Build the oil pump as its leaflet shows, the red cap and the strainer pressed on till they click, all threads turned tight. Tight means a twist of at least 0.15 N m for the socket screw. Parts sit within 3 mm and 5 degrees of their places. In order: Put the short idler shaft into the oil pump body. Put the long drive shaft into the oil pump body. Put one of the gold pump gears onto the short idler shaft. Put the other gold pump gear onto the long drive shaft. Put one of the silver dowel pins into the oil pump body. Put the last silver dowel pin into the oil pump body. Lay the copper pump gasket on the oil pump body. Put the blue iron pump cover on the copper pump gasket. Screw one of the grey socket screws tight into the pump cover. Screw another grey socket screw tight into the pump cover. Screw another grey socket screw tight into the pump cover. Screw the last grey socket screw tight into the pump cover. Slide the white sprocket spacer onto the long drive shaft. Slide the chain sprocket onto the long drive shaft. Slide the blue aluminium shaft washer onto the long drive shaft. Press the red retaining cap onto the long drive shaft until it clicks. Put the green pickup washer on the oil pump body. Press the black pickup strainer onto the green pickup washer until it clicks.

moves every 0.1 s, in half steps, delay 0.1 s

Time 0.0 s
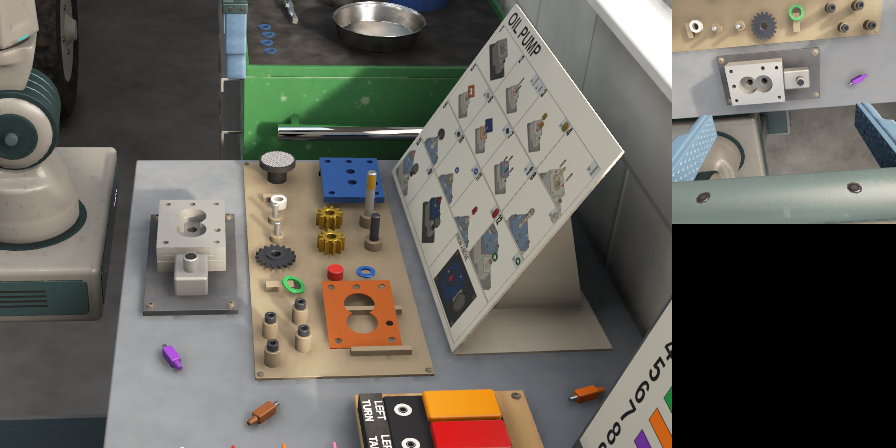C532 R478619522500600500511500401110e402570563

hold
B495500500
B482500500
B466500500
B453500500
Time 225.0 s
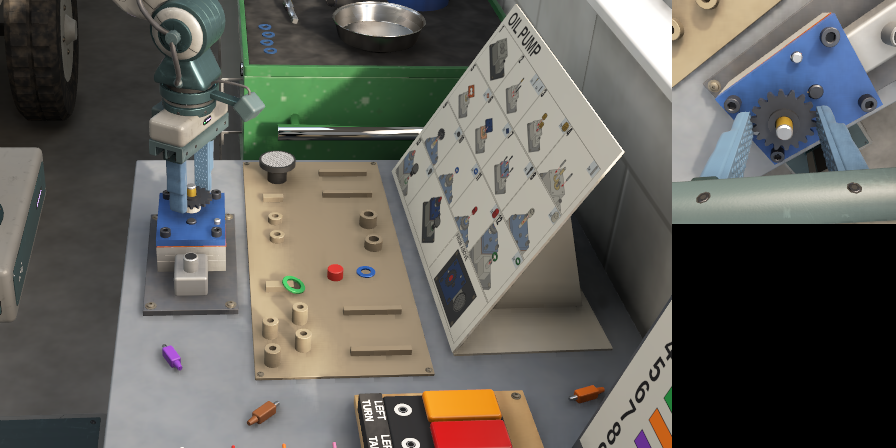C532 R463677540499600500460500408050e391572560

hold
R500500500500500500510
R500500500500500500508
hold
hold
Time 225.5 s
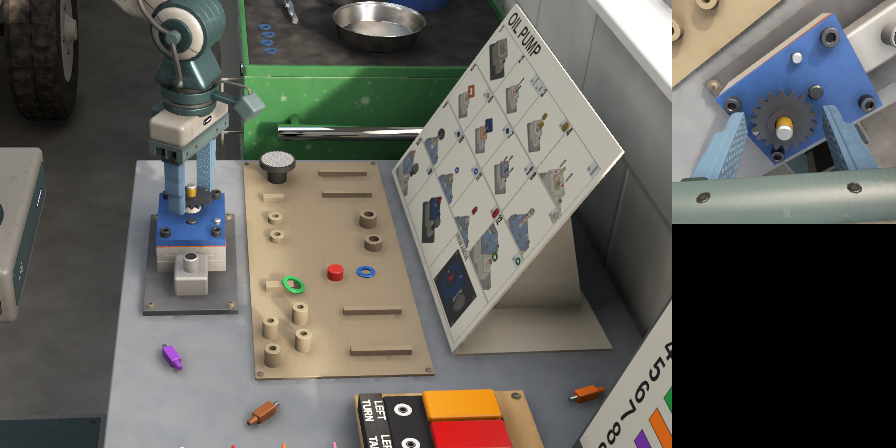C532 R463677540499600500460500408058e391572560

hold
hold
R500484500
R500470500
R502472499
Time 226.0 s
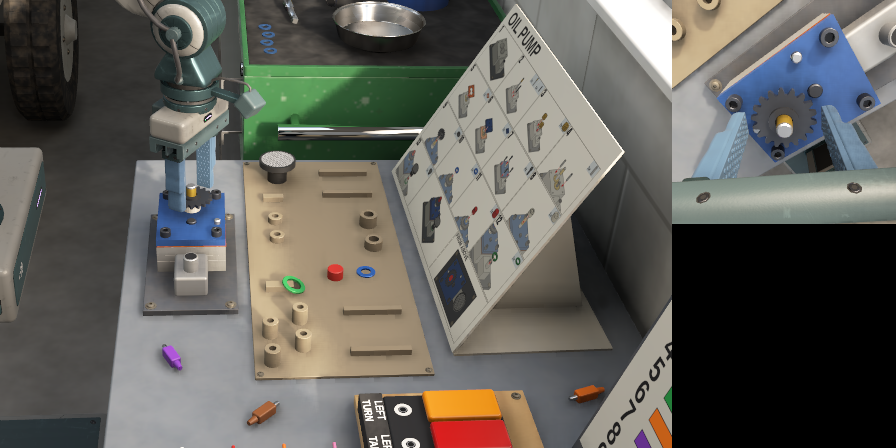C532 R463675540499600500460500408058e391572560

R511484496500498500496
R537494491500490500500
R567500485500482500493
R598502478500474500500
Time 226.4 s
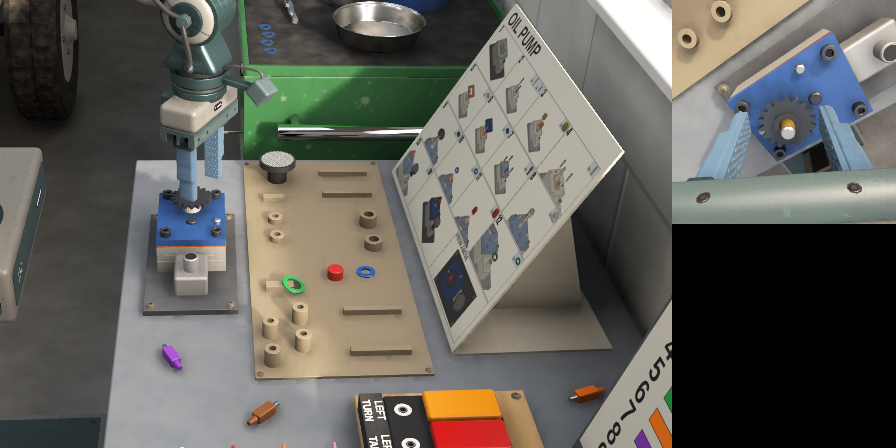C532 R468672538499600500464500407047e392572560

R617502471500468500493
R625500471500466500500
R625502471499466498500
R625512471499466498500
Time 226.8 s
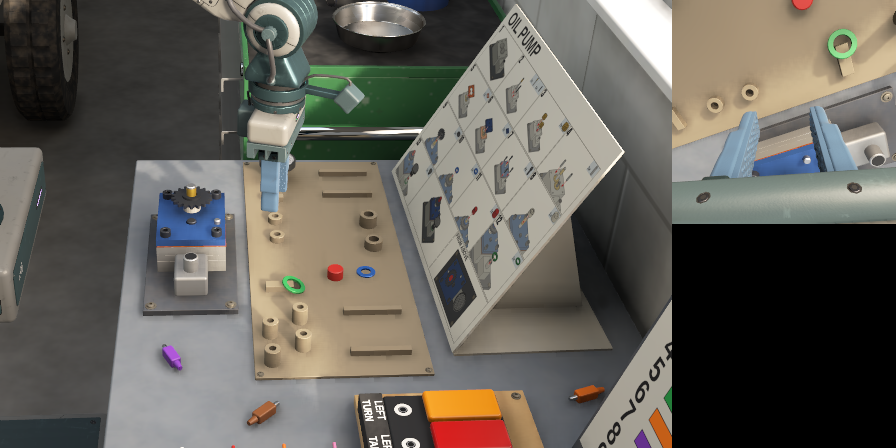C532 R493672533499600500486500401040e411579554

R619528471499468498500e600572458
R600554475499474498500
R574570482499482498500
R542560492499490498500
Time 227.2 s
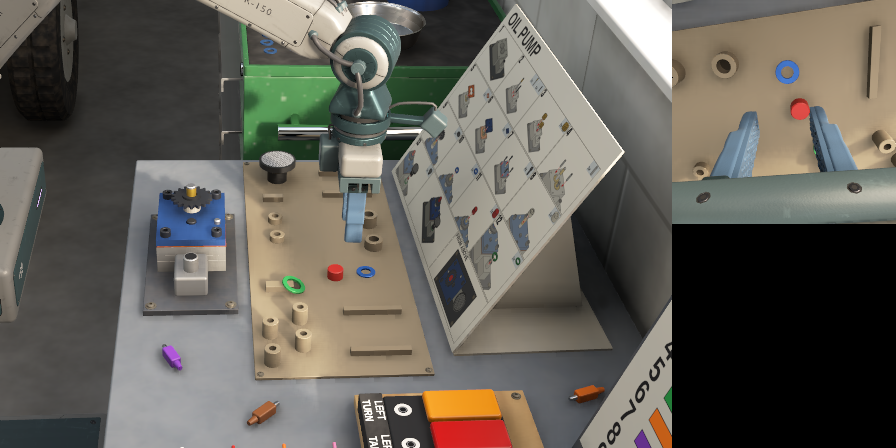C532 R516680528499600500508500400040e432593546

R516542497
R502520499499498498500
hold
hold
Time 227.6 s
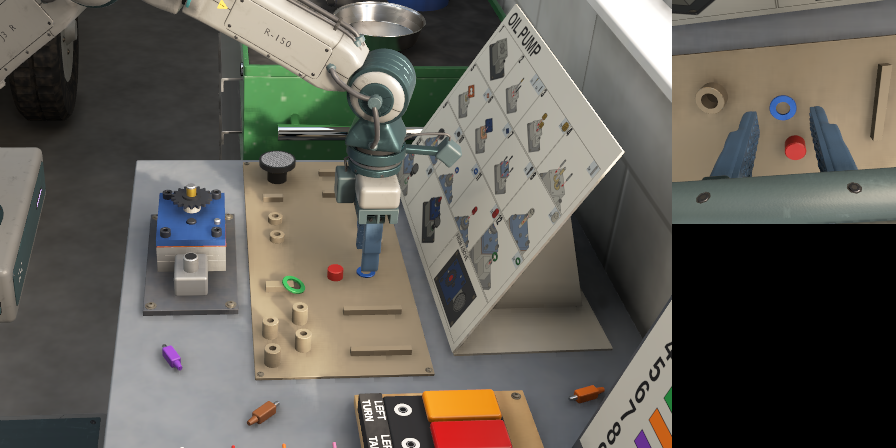C532 R519688527499600500511500401040e438600544

hold
R500512500
R500528500500500500492
R498530501
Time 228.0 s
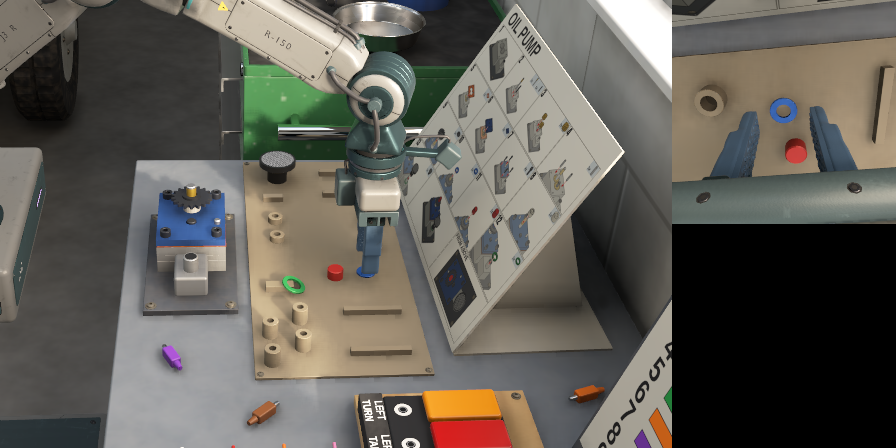C532 R519689527500600500511500401040e438600544

R500520500
hold
R500504500
R498500501500500500468
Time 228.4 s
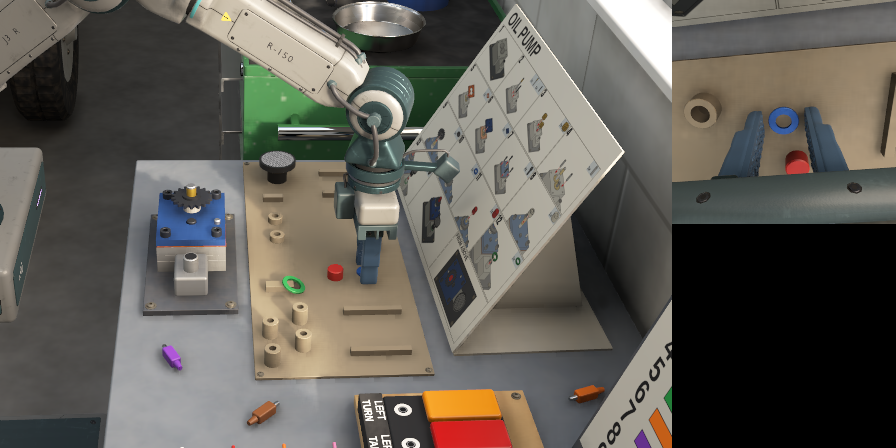C532 R519693527500600500511500401032e439601544

hold
R500500500
hold
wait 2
R500482500
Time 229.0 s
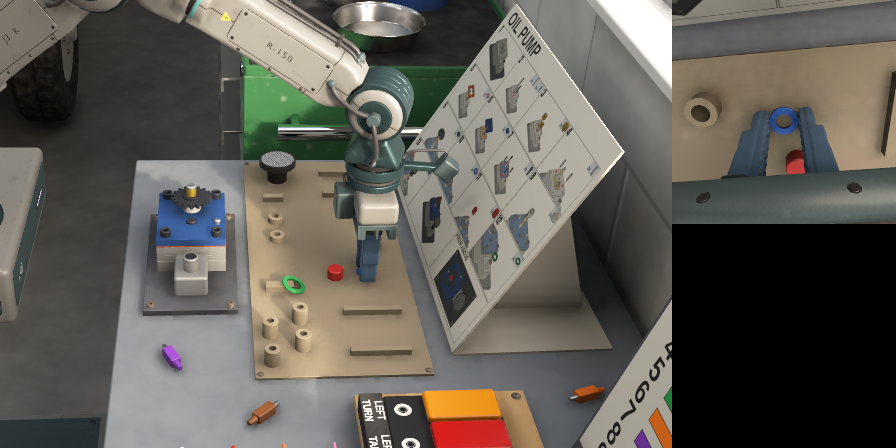C532 R519693527500600500511500401023e439601544

R500462500
R496434501
R489416504
R463410509
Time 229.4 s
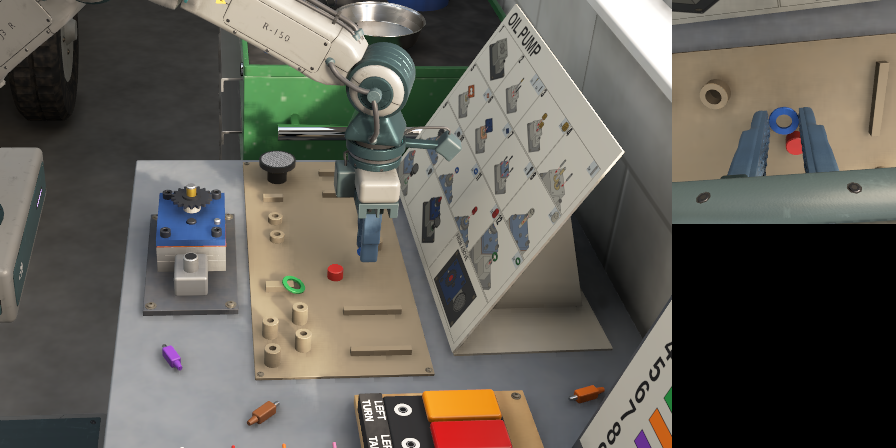C532 R519683527500600500511500401023e437599545

R435420514
R405446521
R386474525
R377490529
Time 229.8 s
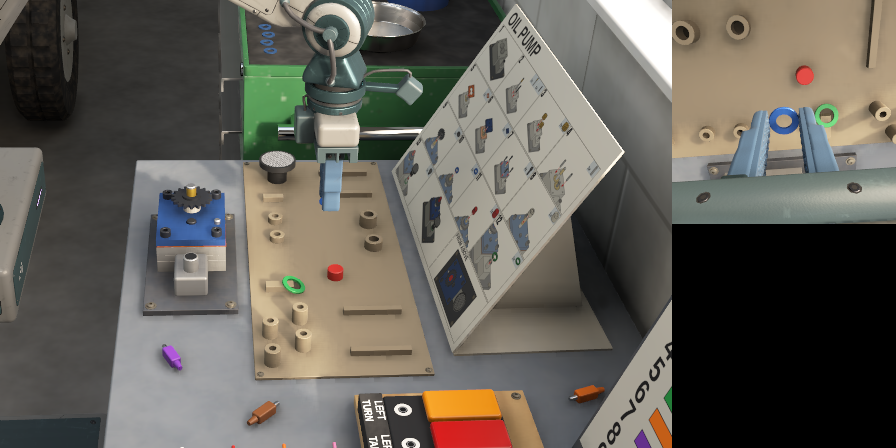C532 R503669531500600499511499401023e424587548

R375496529
R375500529
R378502528
R398500523
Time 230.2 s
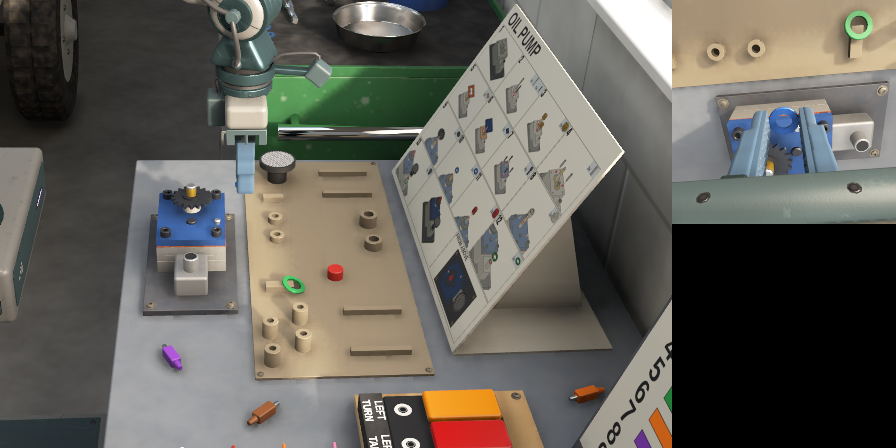C532 R477669537500600499511499401023e401575556

R424500518
R458504508
R484506503
hold
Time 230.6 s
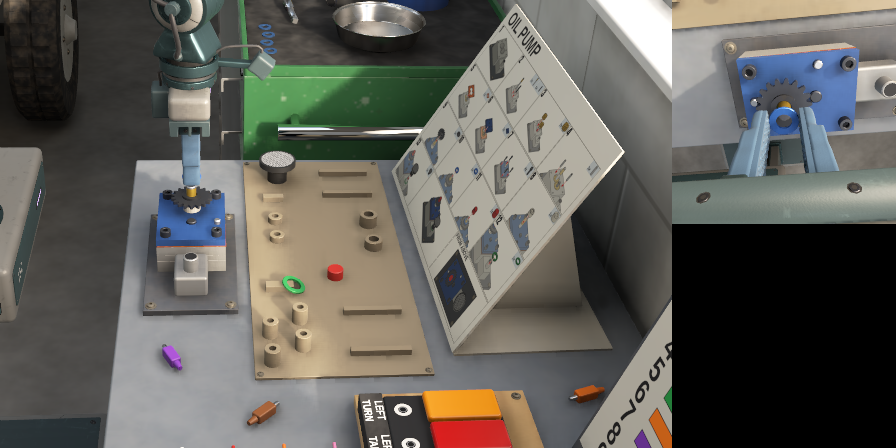C532 R463669540500600500511500401023e387571561

hold
hold
R499506498
R499512498
R500512500
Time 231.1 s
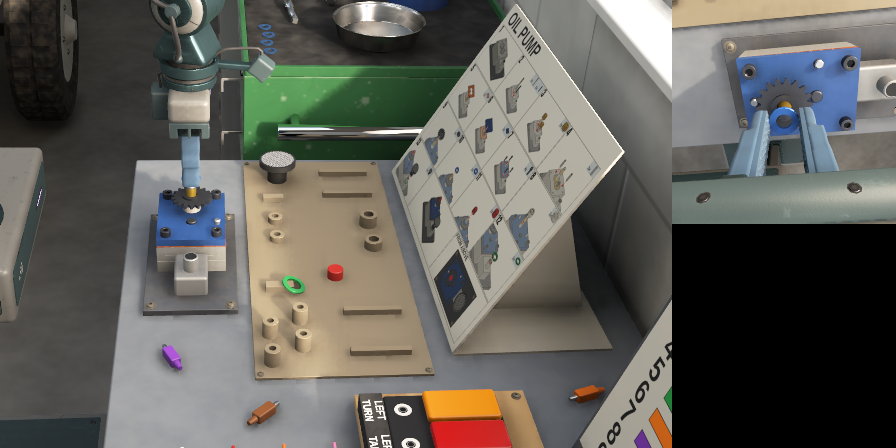C532 R463670540499600500511500401023e387571561

R500510500
R500512500
R500514500
R500514500
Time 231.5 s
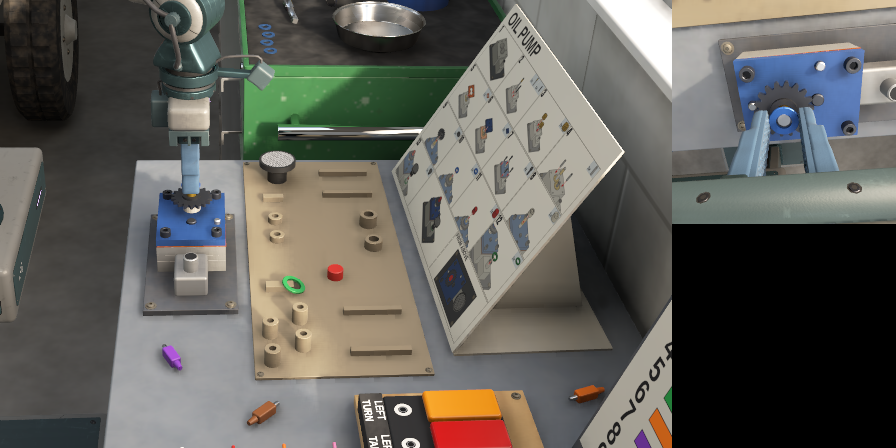C532 R463672540500600500511500401023e388571561

R500512500
hold
hold
hold
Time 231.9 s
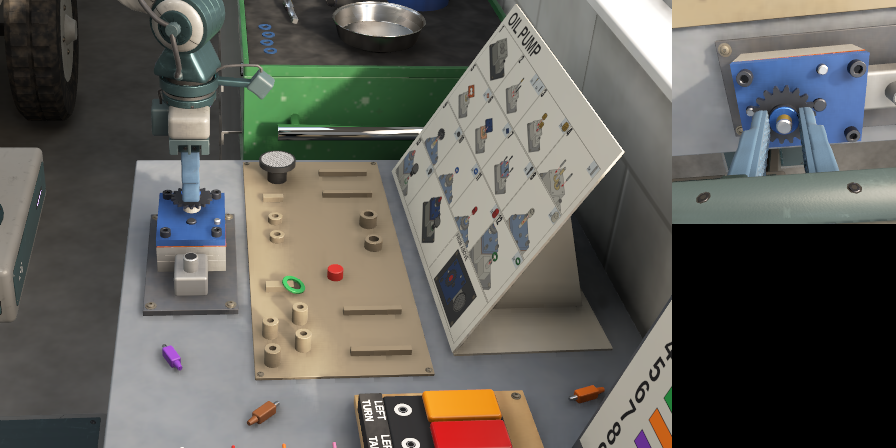C532 R463675540499600500511500401023e390572560

R500500500500500500510
R500500500500500500508
hold
hold
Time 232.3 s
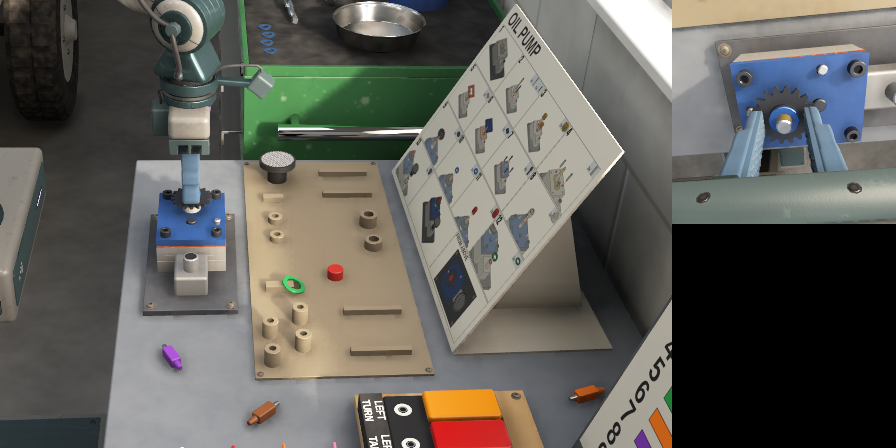C532 R463675540499600500511500401031e390572560

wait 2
R500484500
R502468499
R511468496
R526480491
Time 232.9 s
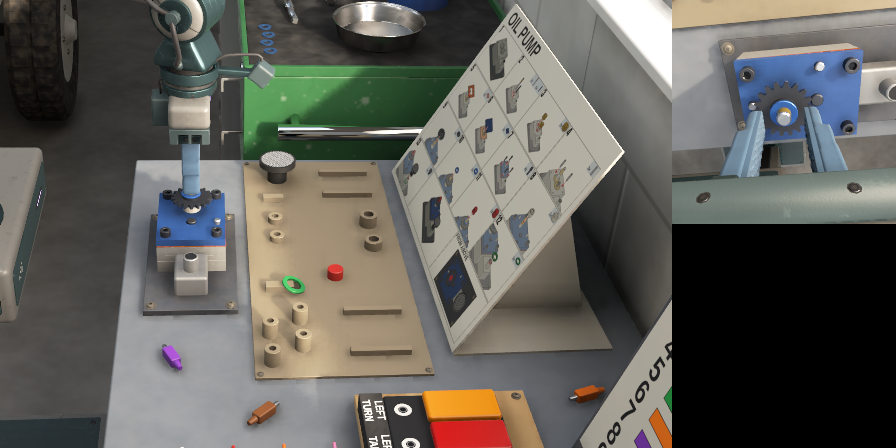C532 R463670539500600500511500401031e388571561

R558492479
R587498469500500500503
R610502463
R619504460
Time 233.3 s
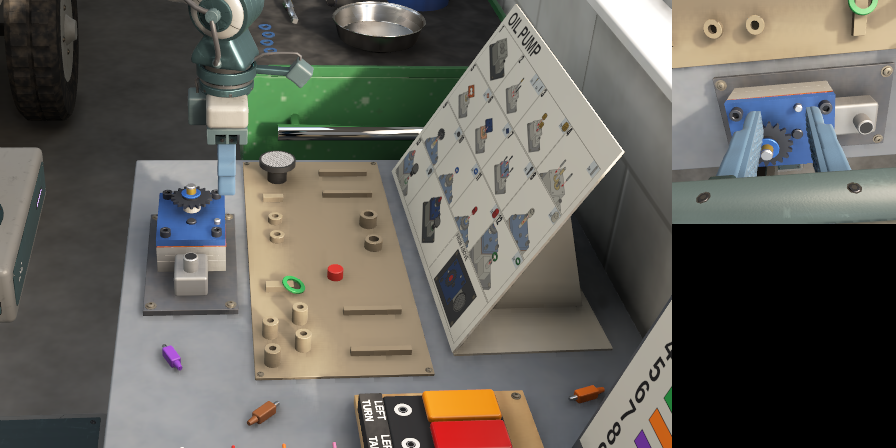C532 R477669535499600500511500401034e397574557

R621514459
R615530459
R596556466e589562458
R572572475e573556466
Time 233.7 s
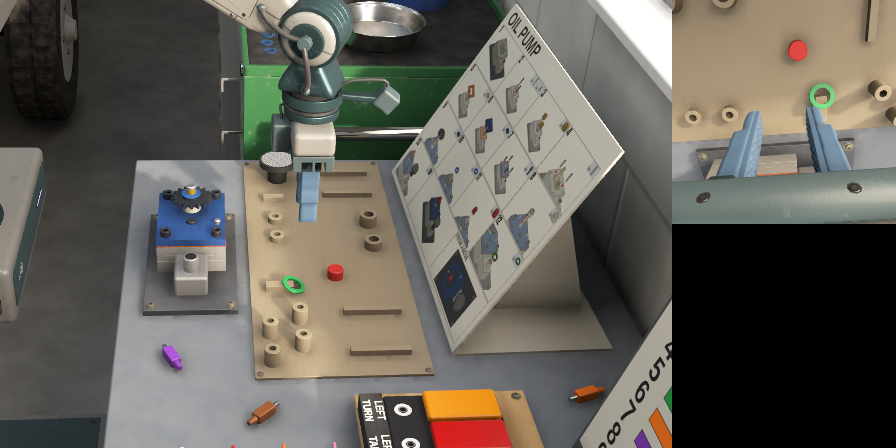C532 R502673527499600500511500401034e419584549

R540564486
R516542497
R502520499
hold
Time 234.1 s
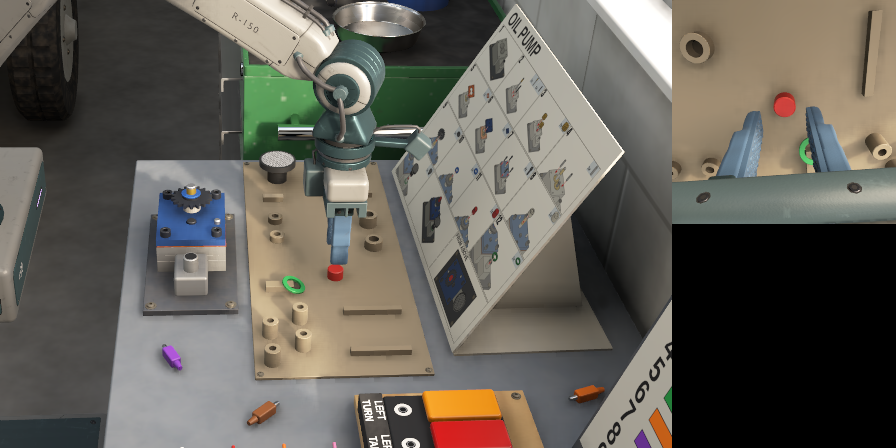C532 R510685524499600500511500401034e430593544

hold
hold
R498510501
R498522501500500500494
R498530501
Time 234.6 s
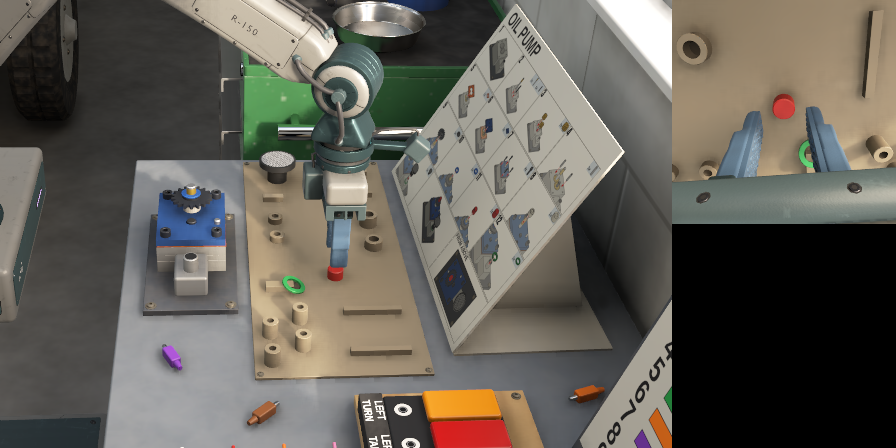C532 R509686524500600500511500401034e431593544

R500530500
R500522500
R500514500
R500506500
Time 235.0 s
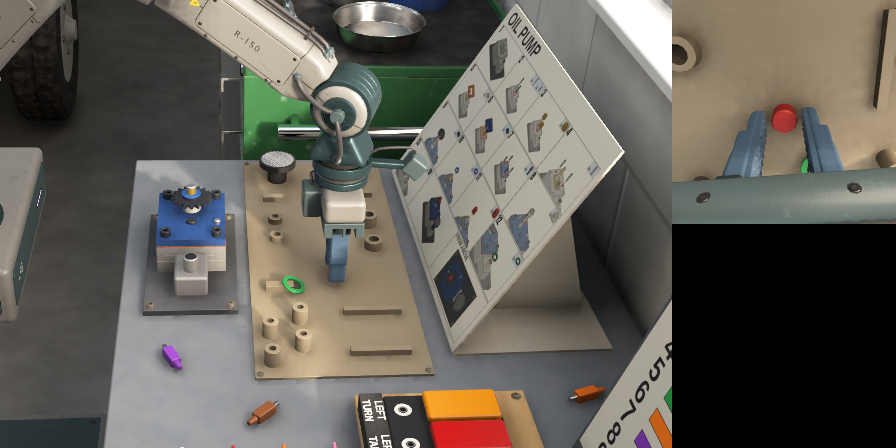C532 R509692524500600500511500401028e432594543

hold
R500500500500500500472
hold
hold
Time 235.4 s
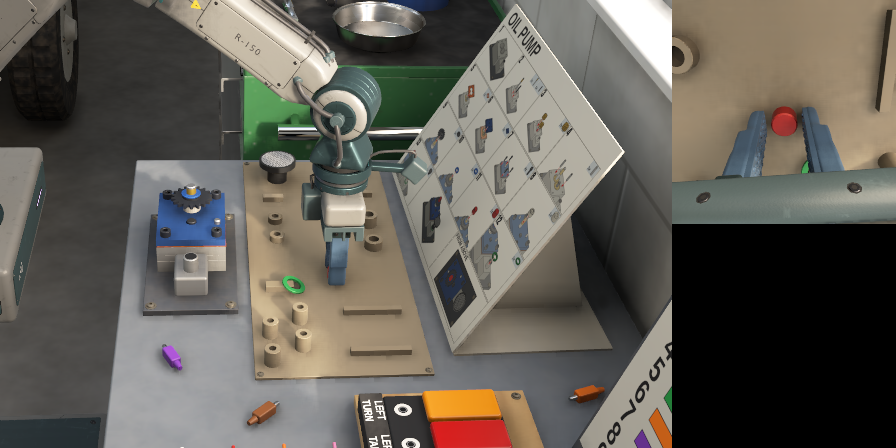C532 R509692524500600500511500401023e433595543

hold
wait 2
R500486500
R500466500
R498442501
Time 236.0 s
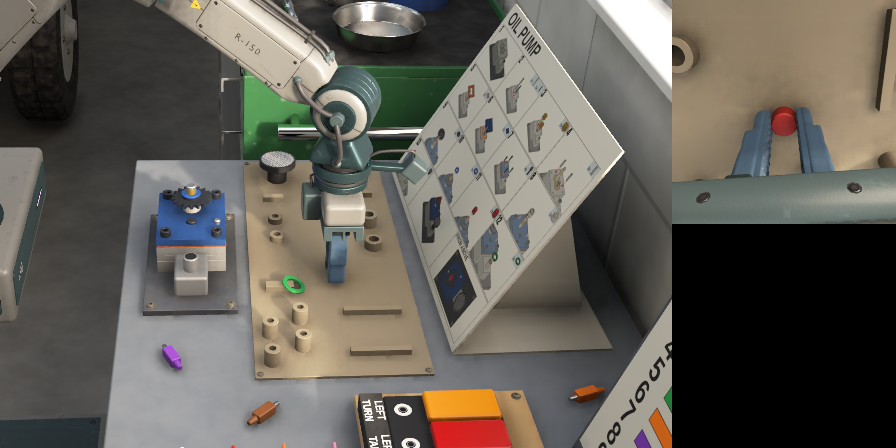C532 R509692524499600500511500401019e432594543

R494424502
R475416509
R453420517
R424440525
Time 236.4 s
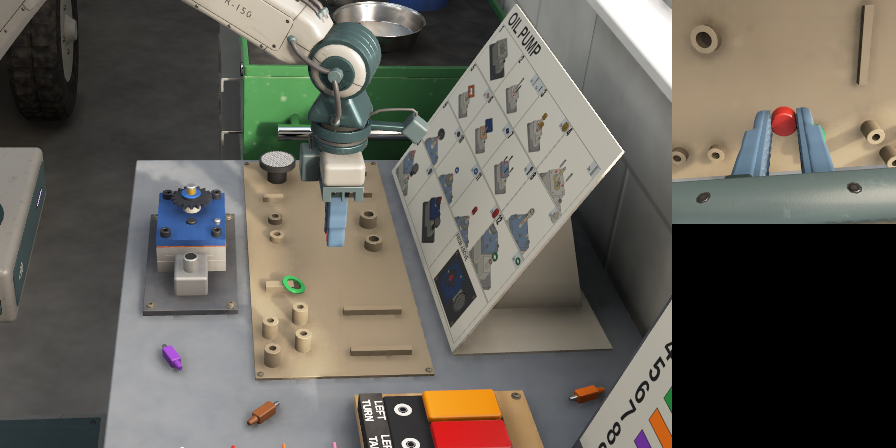C532 R507677525500600500511500401019e427589546

R403462532
R393482538
R391494539
R391502539
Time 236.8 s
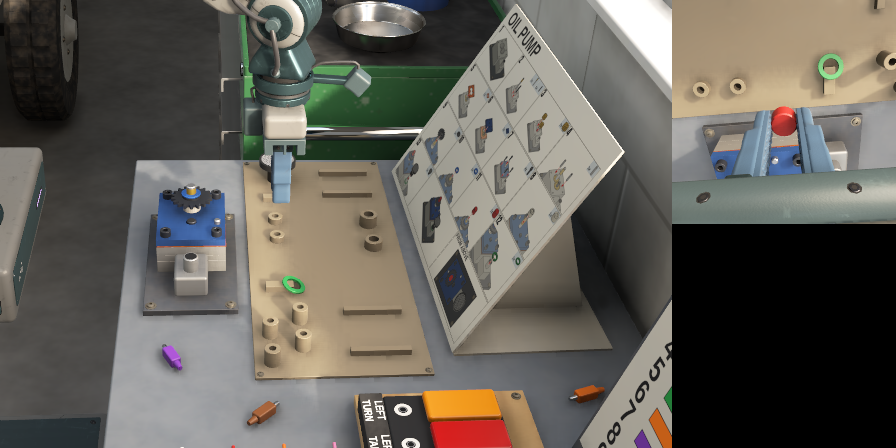C532 R488668531500600499511499401019e409578552

R396502535501500504500
R415500530
R442500521
R468504511
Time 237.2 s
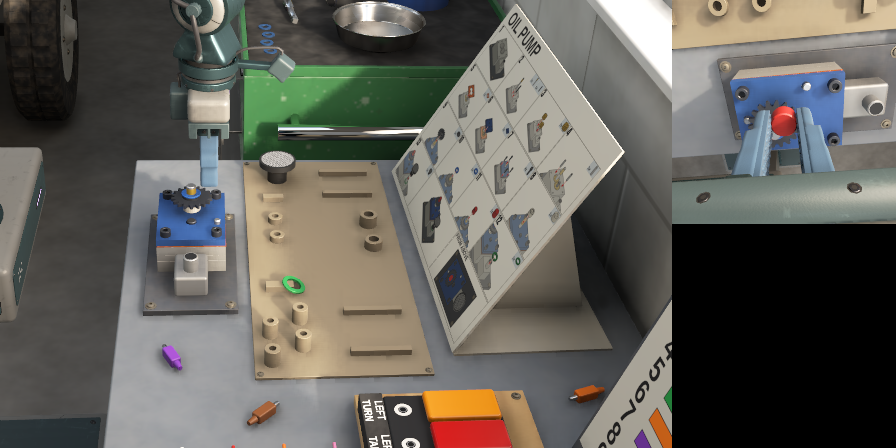C532 R467668538499600500511500401019e391572560

R489506504
hold
hold
hold
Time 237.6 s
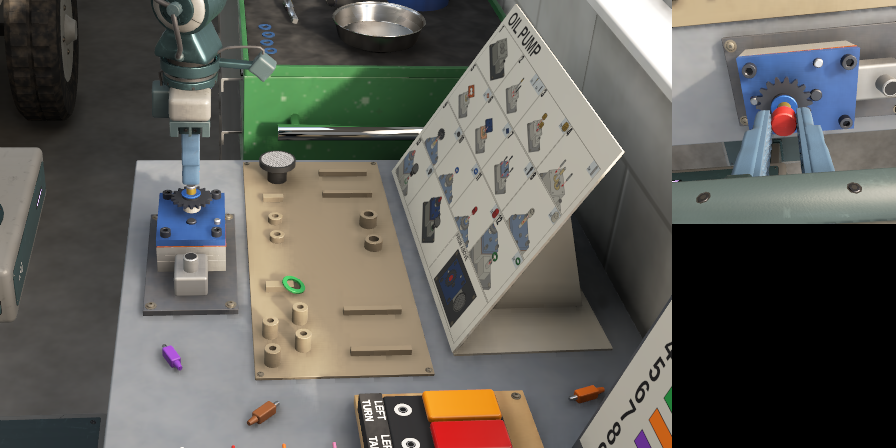C532 R463669540498600500511500401019e388571561

R499506498
R497512499
R498514501
R500512500
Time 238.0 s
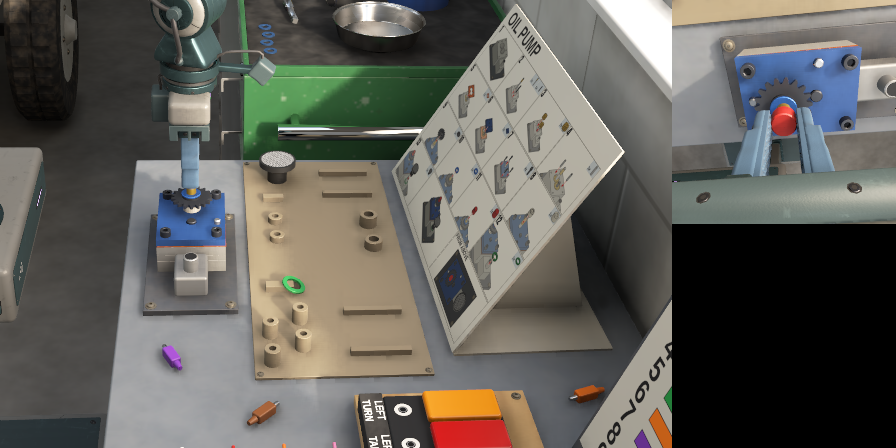C532 R463670539498600500511500401019e388571561

R502512499
R500512500
R500512500
R500512500
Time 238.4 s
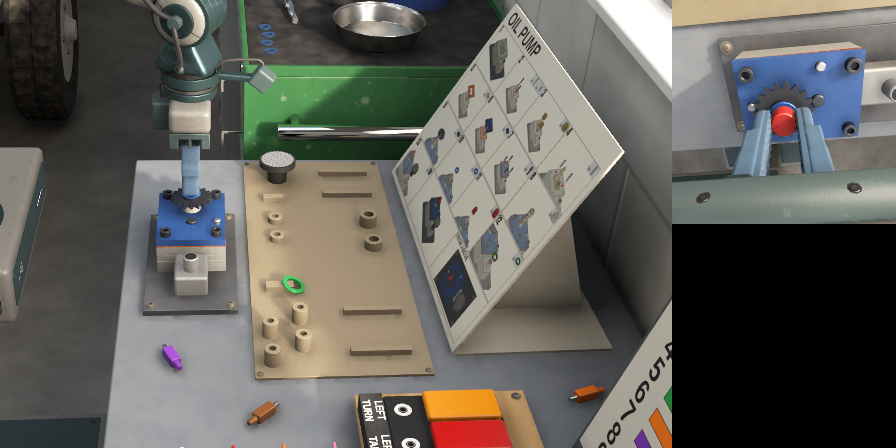C532 R463673540498600500511500401019e389571560

R500512500
R500516500
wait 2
R500508500
R498502501
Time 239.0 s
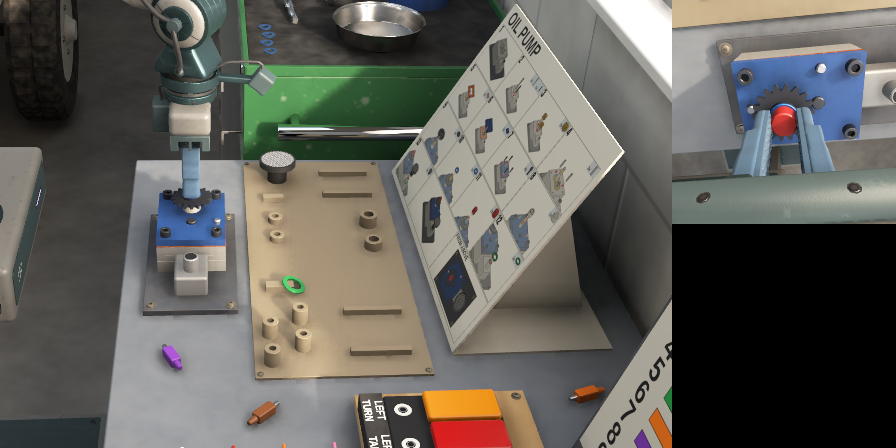C532 R463673540499600500511500401019e390571560

R498500501
hold
hold
R500500500
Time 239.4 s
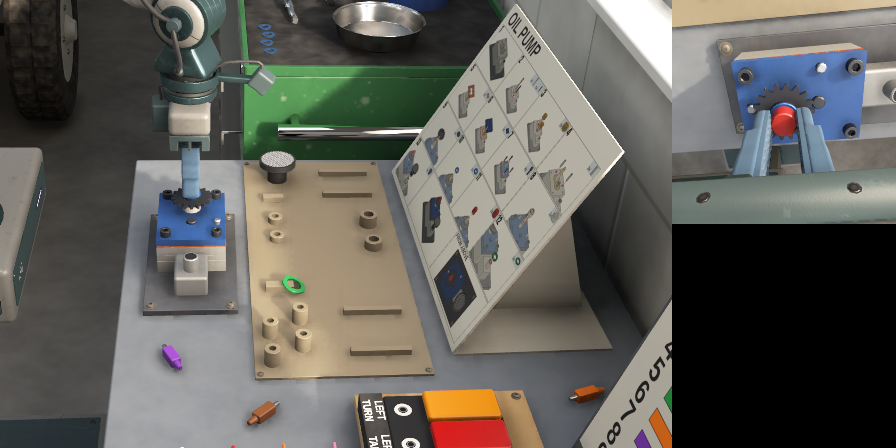C532 R463673540499600500511500401019e389572560

hold
hold
R500500500500500500510
R500500500500500500508
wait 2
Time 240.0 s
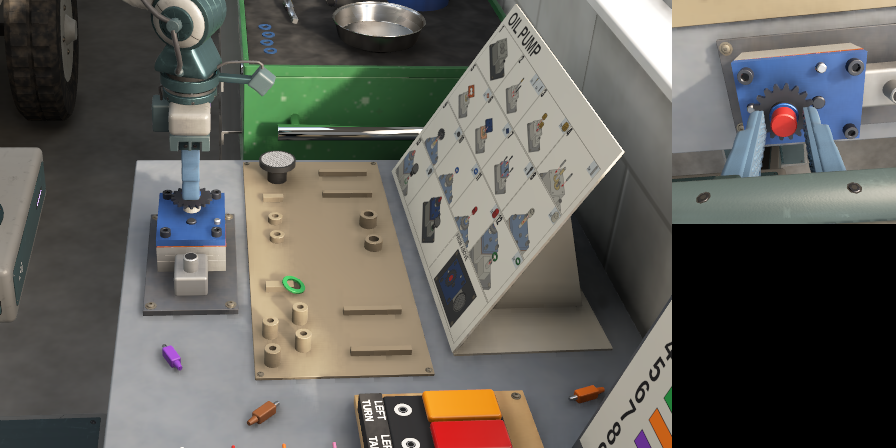C532 R463673540499600500511500401028e389571560

hold
hold
R500484500
R500470500
R500472500
